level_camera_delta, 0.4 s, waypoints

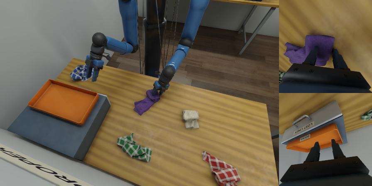R -313 629 517, -37 79 -49, 80 0 -60, 40. L 95 860 542, -26 96 -6, 94 26 21, 50. Base. Camera 885, -3 84 54, 100 4 0

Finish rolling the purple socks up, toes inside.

L498503500500500500497 B500500500
